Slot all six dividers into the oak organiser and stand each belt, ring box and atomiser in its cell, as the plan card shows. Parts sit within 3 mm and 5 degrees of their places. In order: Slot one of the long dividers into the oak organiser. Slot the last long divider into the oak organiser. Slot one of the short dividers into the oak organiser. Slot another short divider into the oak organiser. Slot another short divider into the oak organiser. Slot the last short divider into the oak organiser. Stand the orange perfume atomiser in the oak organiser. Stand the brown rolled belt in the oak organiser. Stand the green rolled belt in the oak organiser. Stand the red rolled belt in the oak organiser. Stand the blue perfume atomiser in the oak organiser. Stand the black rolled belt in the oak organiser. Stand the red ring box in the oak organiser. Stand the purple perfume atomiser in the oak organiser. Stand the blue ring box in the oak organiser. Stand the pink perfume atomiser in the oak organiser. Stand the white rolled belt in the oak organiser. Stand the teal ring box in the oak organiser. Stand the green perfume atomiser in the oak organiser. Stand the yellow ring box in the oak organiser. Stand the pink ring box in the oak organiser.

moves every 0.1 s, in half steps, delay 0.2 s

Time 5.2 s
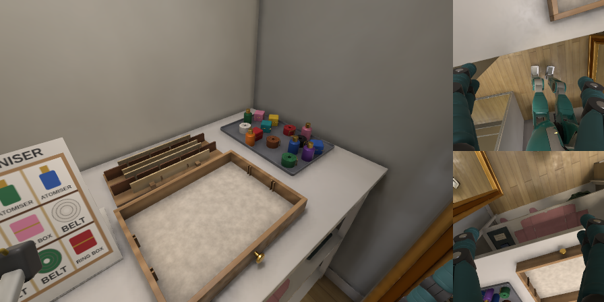C535 R561565273500600500407500463126t500425646i512574647m488574647e635523268 L467564252501600501593499537126t500575645i512426647m488426647e432508186

hold
B500499502
B501497508
B503493515
B505489523
B506486531
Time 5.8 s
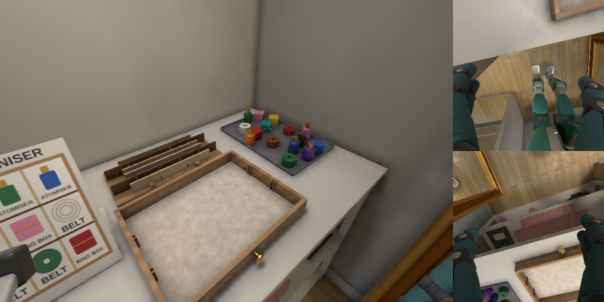C535 R560564273500600500407500462126t500425646i512574647m488574647e634523269 L466564251501600501592499538126t500575645i512426647m488426647e432508185

B507483539
B508481545
B510478552
B511475557
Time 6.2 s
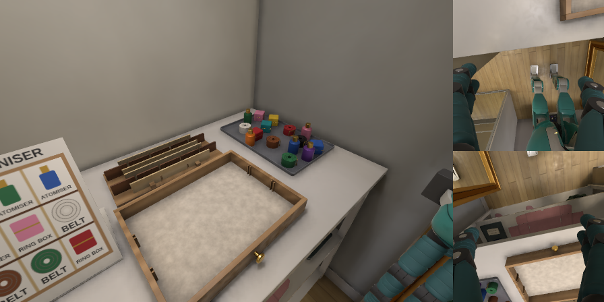C535 R554565278500600500412500453126t500425646i512574647m488574647e629523279 L463564247501600501588499547126t500575645i512426647m488426647e435508179

B512472563
B513470568
B514469573
B515467576
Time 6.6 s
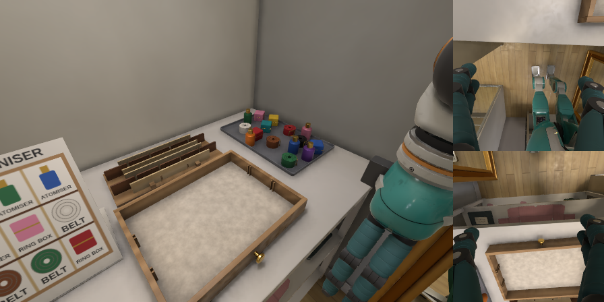C535 R542565285500600500421500438126t500425646i512574647m488574647e616523298 L458564238501600501578499562126t500575645i512426647m488426647e442508166

B516466579
B517465582
B517464584
B517464584
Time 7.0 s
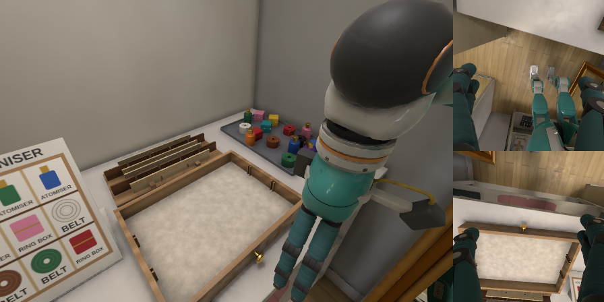C535 R525565290500600500438500422126t500425646i512574647m488574647e594523320 L453564225500600501562499579126t500575645i512426647m488426647e455508152

B517463585
B517464584
B517464583
B516466580
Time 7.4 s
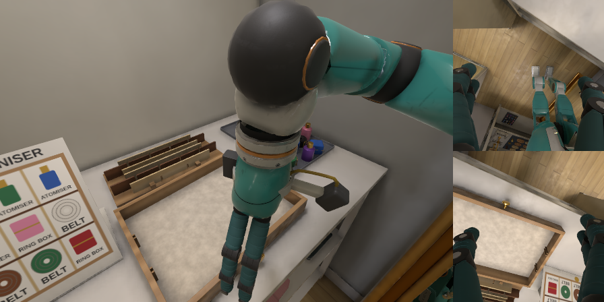C535 R505564291500600500459500409126t500425646i512574647m488574647e565523337 L452564210500600501540499592126t500575645i512426647m488426647e472508140

B516467578
B515468574
B514469570
B512472565
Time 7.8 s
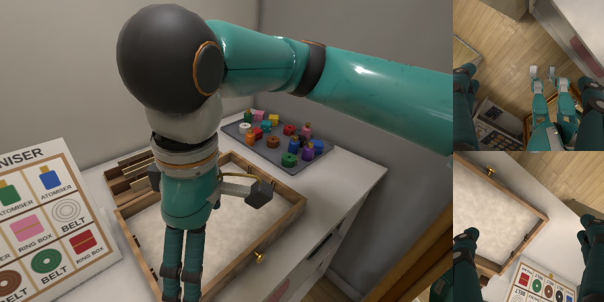C535 R486565287500600500482500402126t500425646i512574647m488574647e533523346 L454564197500600501517499599126t500575645i512426647m488426647e490508132

B511474560
B510476555
B509479548
B508482541
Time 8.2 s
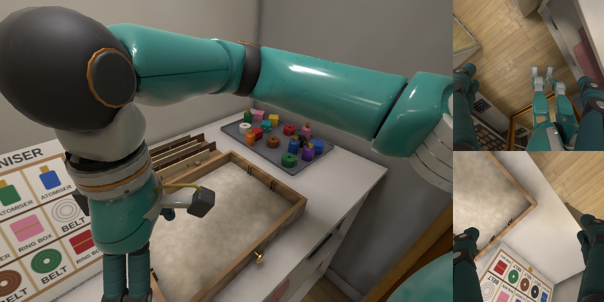C535 R473565282500600500501500400126t500425646i512574647m488574647e506523348 L459564186500600501498499600126t500575645i512426647m488426647e507508130

B506485534
B505489527
B503492519
B502495511
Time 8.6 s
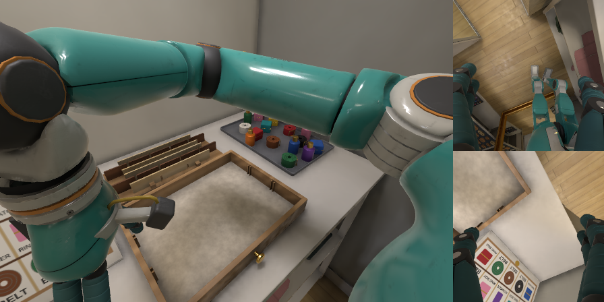C535 R465565277500600500512500401126t500425646i512574647m488574647e489523347 L462564181500600501487499599126t500575645i512426647m488426647e517508130

hold
hold
hold
hold
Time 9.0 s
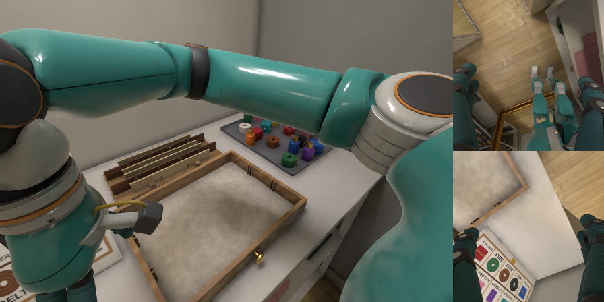C535 R463565275500600500516500401126t500425646i512574647m488574647e484523346 L463564179500600501484499599126t500575645i512426647m488426647e521508131

hold
hold
E488497
E462492
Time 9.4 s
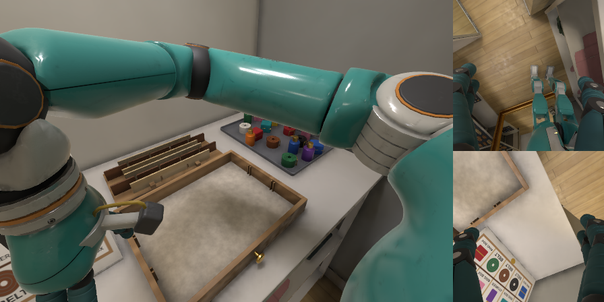C535 R463565275500600500516500401126t500425646i512574647m488574647e484523346 L463564179500600501484499599126t500575645i512426647m488426647e520508131

E428485
E397478
E378473
E375473
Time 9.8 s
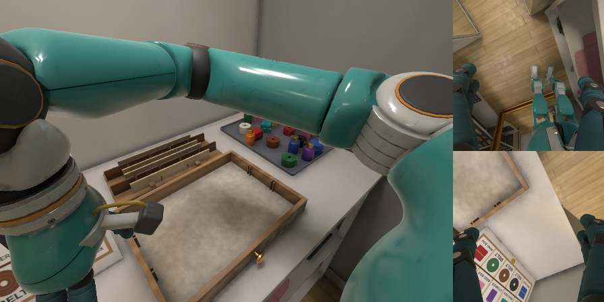C535 R463565275500600500516500401126t500425646i512574647m488574647e484523346 L463564179500600501484499599126t500575645i512426647m488426647e520508131

E389476
E419483
hold
hold
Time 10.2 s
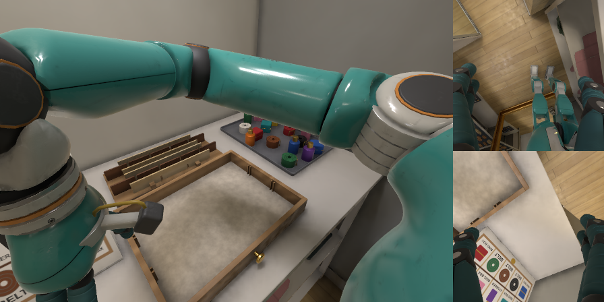C535 R463565275500600500516500401126t500425646i512574647m488574647e484523346 L463564179500600501484499599126t500575645i512426647m488426647e520508131

hold
hold
hold
hold
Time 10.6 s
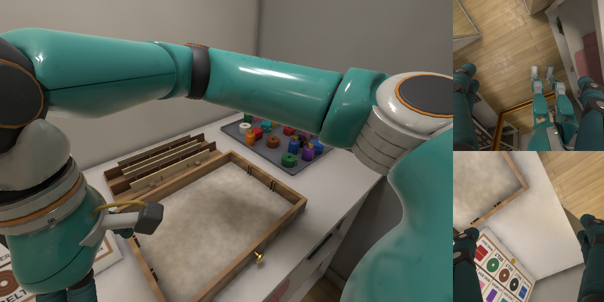C535 R463565275500600500516500401126t500425646i512574647m488574647e484523346 L463564179500600501484499599126t500575645i512426647m488426647e520508131

hold
R498498513500508500500t500507500i500493500m500493500
R497498527500518500500t500512500i500488500m500488500
R495494542500528500500t500511500i500489500m500489500
R495492551503534500500t500509499i500490499m500490499
R493488555503538500500t500507500i500489500m500489500
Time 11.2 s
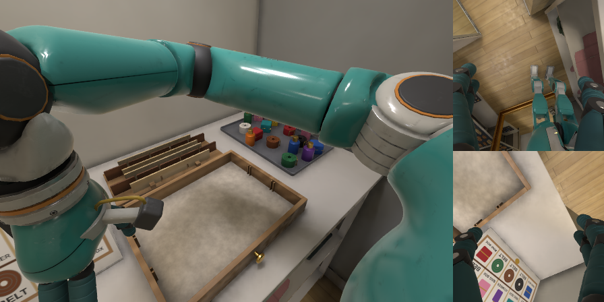C535 R463564278500600500510500400118t500432646i512567647m488567647e485522348 L463564179500600501484499599126t500575645i512426647m488426647e520508131

R492488556504538499500t500506500i500489500m500489500
R492486556504538499500t500506500i500488500m500488500
R492486556504538499500t500507500i500489500m500489500
R492484556504540499500t500507500i500489500m500489500
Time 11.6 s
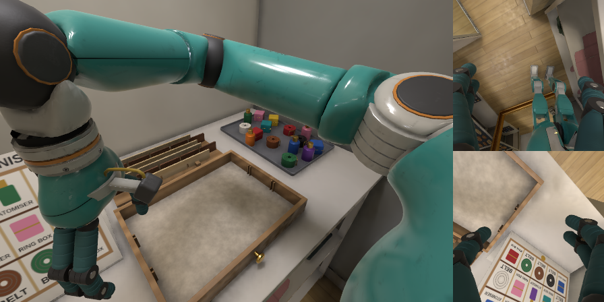C535 R461562289501600502483502402094t500442646i512553647m488553647e491520356 L463564179500600501484499599126t500575645i512426647m488426647e520508131

R493484558504538499500t500508500i500488500m500488500
R493486558504538499500t500509500i500488500m500488500
R492488556504538499500t500509500i500488500m500488500
R492488556503538497500t500509500i500488500m500488500
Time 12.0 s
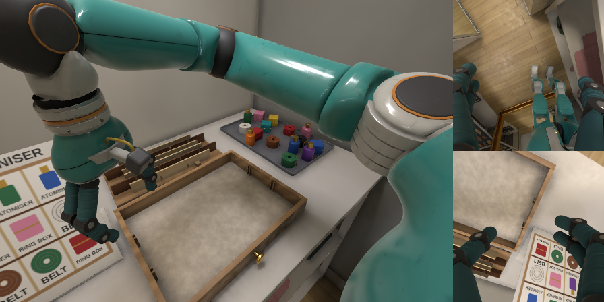C535 R459559302502600504455505411072t500451646i512540647m488540647e497517362 L463564179500600501484499599126t500575645i512426647m488426647e520508131

R492488556503538497500t500510500i500487500m500487500
R491490559503540497500t500512500i500487500m500487500
R493492558501538499500t500512500i500488500m500488500
R493492558501538499500t500513500i500494500m500494500
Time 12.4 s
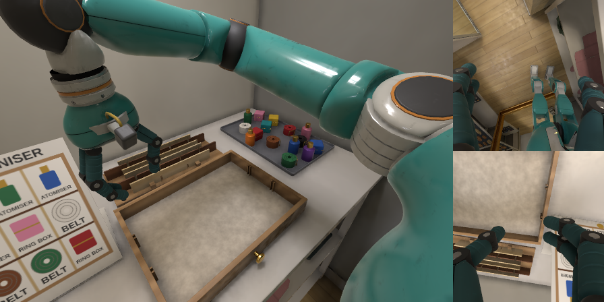C535 R458556314505600505432508427046t500462646i512525647m488525647e503515366 L463564179500600501484499599126t500575645i512426647m488426647e520508131

R493494558500540500500t500513500i500496500m500496500
R493498558500540500500t500510499
R492500556501538501500t500506498i500493498m500493498
R492500556501538501500t500504500i500499500m500499500
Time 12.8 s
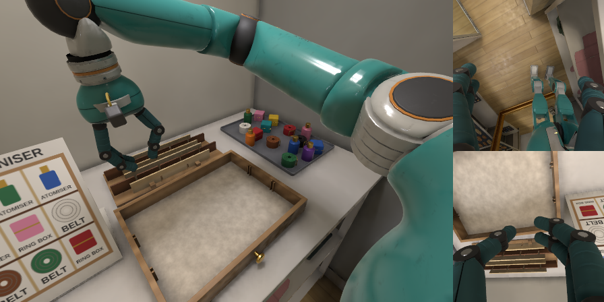C535 R456555327508600504414509450021t500477646i512515647m488515647e508513370 L463564179500600501484499599126t500575645i512426647m488426647e520508131

R493502558500538503500t500504499i500497499m500497499
R494506559500538503500t500509497i500494498m500494498
R494508559500538503500t500501500i500502500m500502500
R493508558501538504500
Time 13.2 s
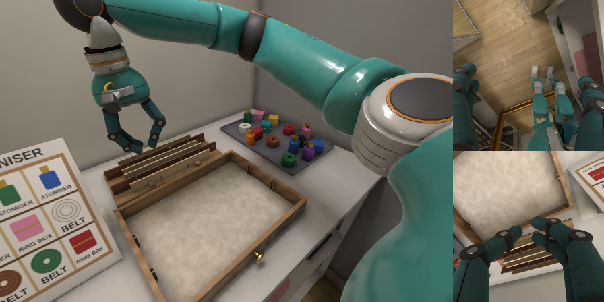C535 R454555339508600501403508477010t500484645i512511646m488511646e514512374 L463564179500600501484499599126t500575645i512426647m488426647e520508131

R492508556500538506500t500497502
R493512558500538506500
R494514556503538506500
R494514556503538506500
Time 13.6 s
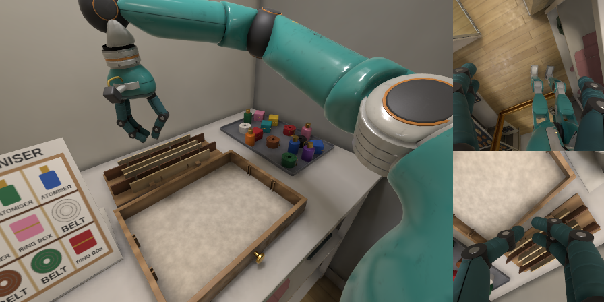C535 R453557351506600499400506505009t500486645i512512646m488512646e519511376 L463564179500600501484499599126t500575645i512426647m488426647e520508131

R494514556503538506500
R493514558503538506500
R493514555503538506500
R494514556503538506500
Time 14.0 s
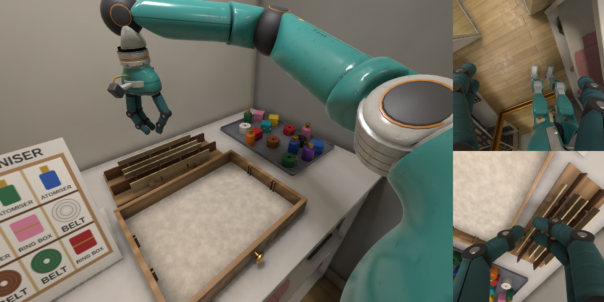C535 R451560364501600499406502534010t500486645i512513646m488513646e524511378 L463564179500600501484499599126t500575645i512426647m488426647e520508131

R494514556505538506500
R493524558504538504500
R493538555504536504500
R493568546503532503500
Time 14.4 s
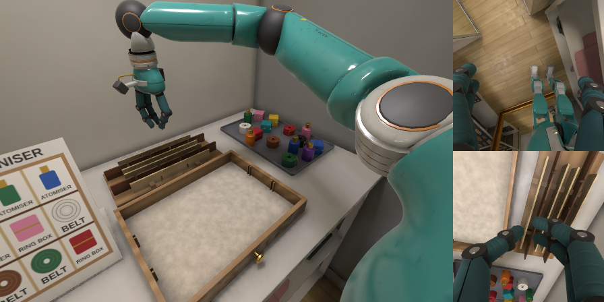C535 R450563376498600502419497559010t500486645i512513646m488513646e526510379 L463564179500600501484499599126t500575645i512426647m488426647e520508131

R494590535503526503500e494512503
R496602522501516501500
R498600510
R501582504
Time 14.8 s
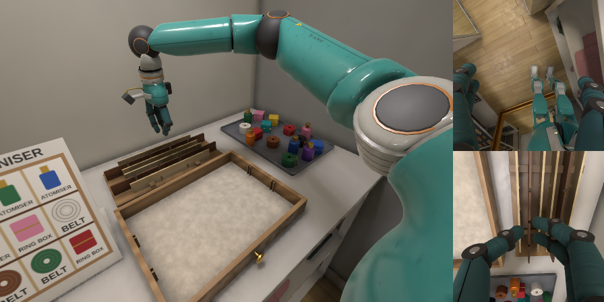C535 R448577386497600504436495576010t500486645i512513646m488513646e525513379 L463564179500600501484499599126t500575645i512426647m488426647e520508131

R501556501
R500528500
hold
hold
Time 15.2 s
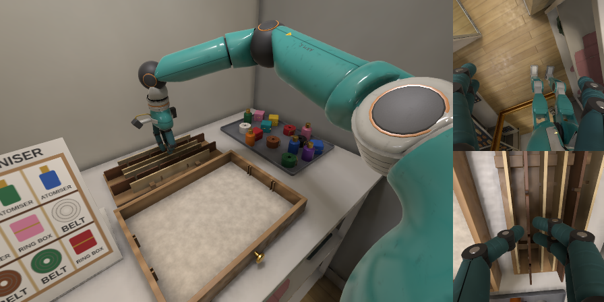C535 R448594387496600505438494578010t500486645i512513646m488513646e523518379 L463564179500600501484499599126t500575645i512426647m488426647e520508131

hold
R497514503500502500500
R494530503497502500500
R496540501
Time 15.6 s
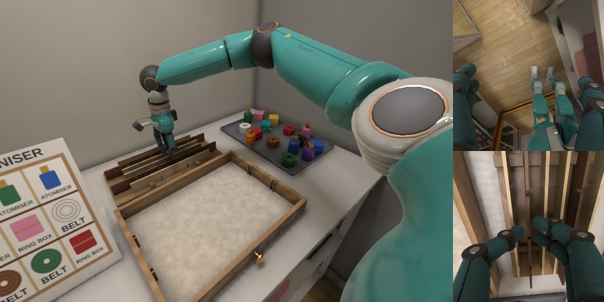C535 R448595387496600505438494578010t500486645i512513646m488513646e523518379 L463564179500600501484499599126t500575645i512426647m488426647e520508131

R499540501500500500500
R501534501
R500526500
hold
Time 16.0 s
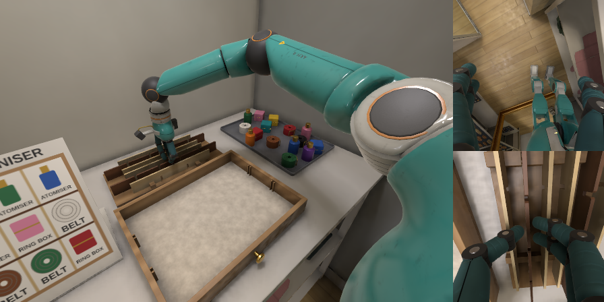C535 R447604388497600504439495579010t500486645i512513646m488513646e521522379 L463564179500600501484499599126t500575645i512426647m488426647e520508131

R500506500
hold
Rt500504500i500497500m500497500
Rt500505500i500496500m500496500
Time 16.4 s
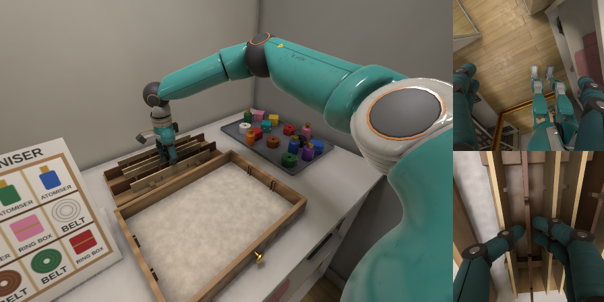C535 R447606388496600504439495579010t500486645i512513646m488513646e520523379 L463564179500600501484499599126t500575645i512426647m488426647e520508131

Rt500505500i500496500m500496500
Rt500505500i500496500m500496500
Rt500499500i500495500m500495500
Rt500508496i500494497m500494497
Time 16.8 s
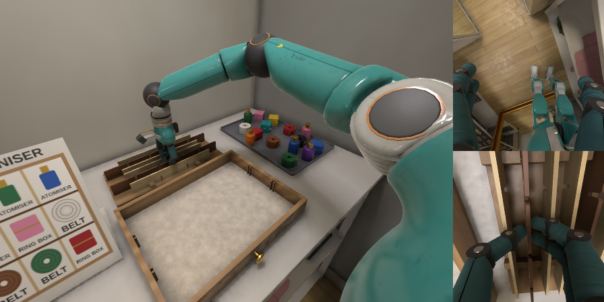C535 R447606388496600504439495579003t500490646i512510647m488510646e520523379 L463564179500600501484499599126t500575645i512426647m488426647e520508131

Rt500518490i500488494m500488494
Rt500526485i500483491m500484491
Rt500524486
Rm500483491
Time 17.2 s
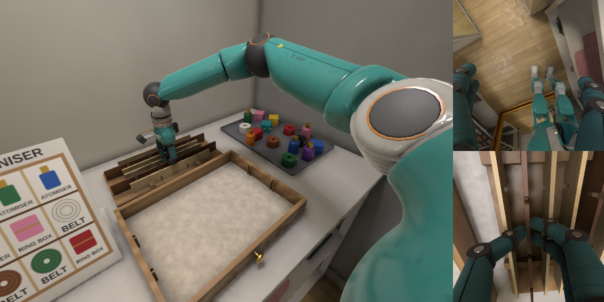C535 R447606388496600504439495579000t500491645i512508646m488508646e520523379 L463564179500600501484499599126t500575645i512426647m488426647e520508131

hold
hold
R501476499
R503452494
R509434481
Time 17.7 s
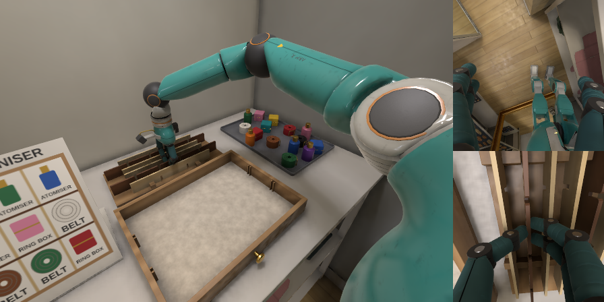C535 R447606388496600504439495579000t500492645i512508646m488508646e520523379 L463564179500600501484499599126t500575645i512426647m488426647e520508131

R519432461
R527442435500498500500
R535462414
R544478406500498500500
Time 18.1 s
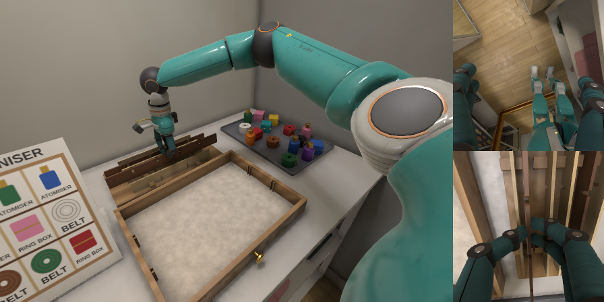C535 R449594383496600504438494579000t500492645i512508646m488508646e525517380 L463564179500600501484499599126t500575645i512426647m488426647e520508131

R554488408
R566500418497498500500
R577512430497498500500
R581520440499498499500
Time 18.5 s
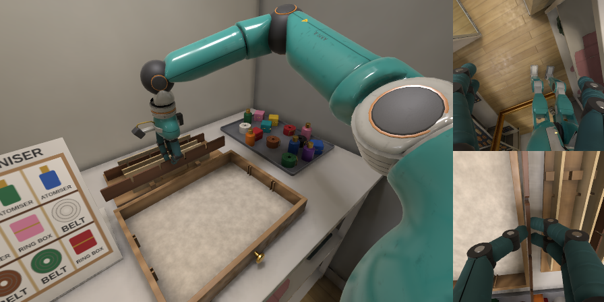C535 R458588365495600505437493578000t500492645i512508646m488508646e532510380 L463564179500600501484499599126t500575645i512426647m488426647e520508131

R575520449
R551518464500498500500
R528516477
R511510488
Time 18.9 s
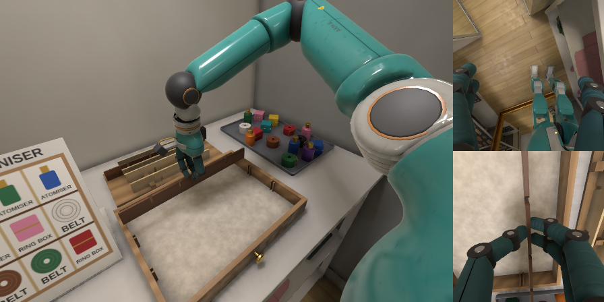C535 R473591353495600505436493577000t500492645i512508646m488508646e540504380 L463564179500600501484499599126t500575645i512426647m488426647e520508131

R503504494499500499500
hold
hold
hold
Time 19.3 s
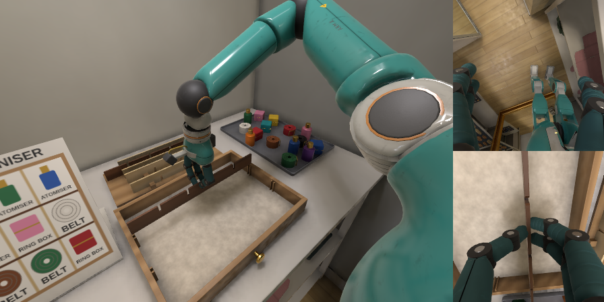C535 R479594348495600505436493576000t500492645i512508646m488508646e540503380 L463564179500600501484499599126t500575645i512426647m488426647e520508131

R500502503
R498506504
R498508504501498501500
R499508501
R500510500
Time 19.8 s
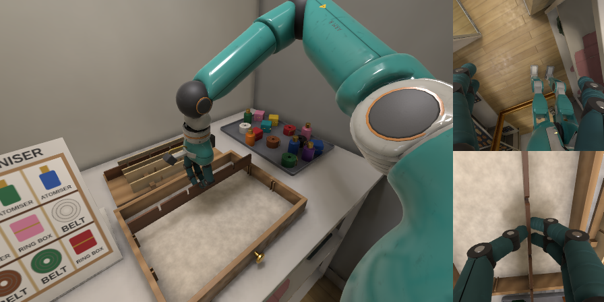C535 R478594349495600505436493576000t500492645i512508646m488508646e540503380 L463564179500600501484499599126t500575645i512426647m488426647e520508131

R500510500
R500512500
R500512500i500482491
R500512500
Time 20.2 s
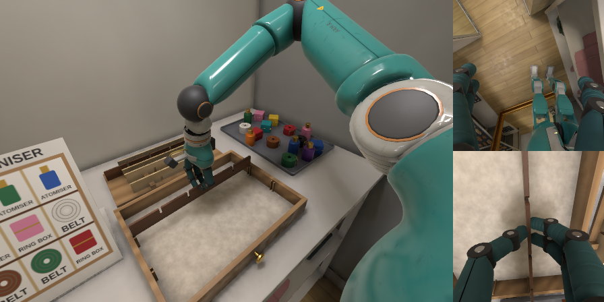C535 R478596349495600505435492576000t500492645i512508646m488508646e539504380 L463564179500600501484499599126t500575645i512426647m488426647e520508131

R500510500
R500510500
R500512500
R500512500
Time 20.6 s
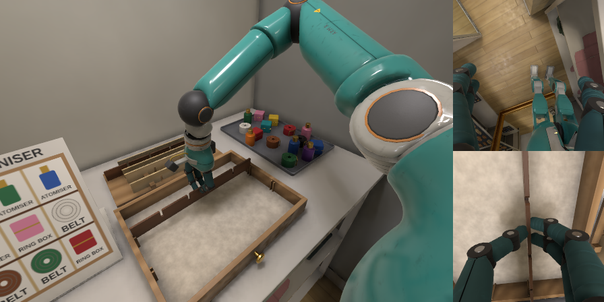C535 R478599349494600505435492576000t500492645i512508646m488508646e538505381 L463564179500600501484499599126t500575645i512426647m488426647e520508131

R500510500
R500510500
R500512500
R500512500
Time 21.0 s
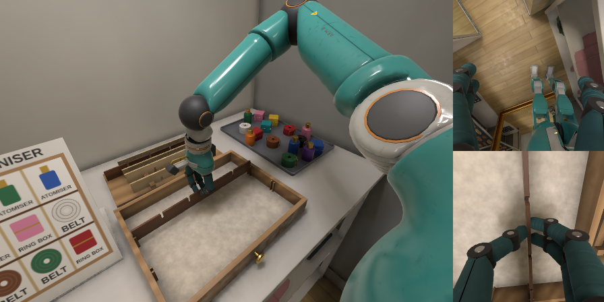C535 R478601349494600505435492576000t500492645i512508646m488508646e537506381 L463564179500600501484499599126t500575645i512426647m488426647e520508131

R500510500
R500510500
R500512500
R500512500
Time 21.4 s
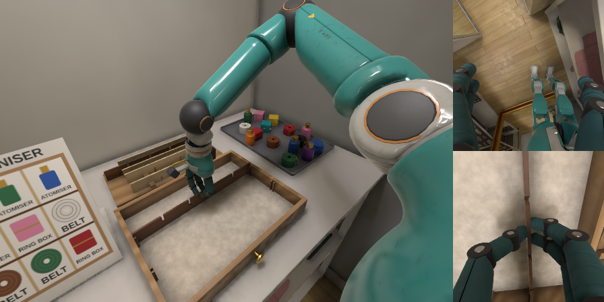C535 R478604349494600505435492576000t500492645i512508646m488508646e536507381 L463564179500600501484499599126t500575645i512426647m488426647e520508131

R500510500
R500506500
hold
hold
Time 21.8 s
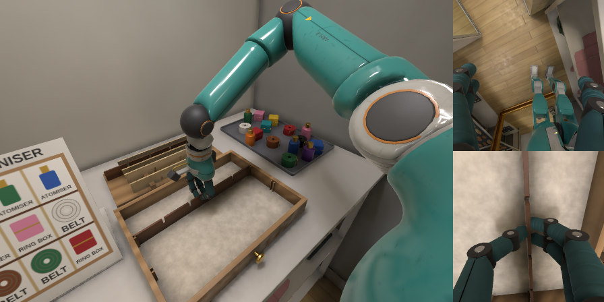C535 R478606349495600505435492576000t500492645i512508646m488508646e535509381 L463564179500600501484499599126t500575645i512426647m488426647e520508131

Rt500517491i500486493m500487494
Rt500506497i500495498m500495498
Rt500499500i500501500m500501500
Rt500498500i500502500m500502500
Rt500497500i500503500m500503500
Rt500497500i500503500m500503500
hold
